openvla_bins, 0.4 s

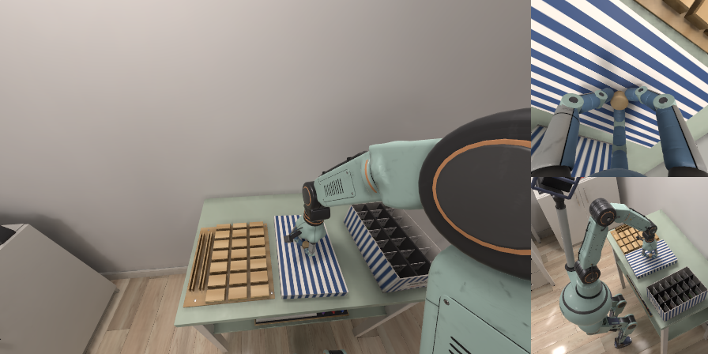R 141 237 619, 0 77 64, -3 -64 77, 20, tips 0 -18 146, 15 9 145, -16 9 146. Base. Camera 622, 0 -77 -64

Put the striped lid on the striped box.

130 71 81 128 128 128 9 128 128 128 128 128 128 128 128 128 128 128 128
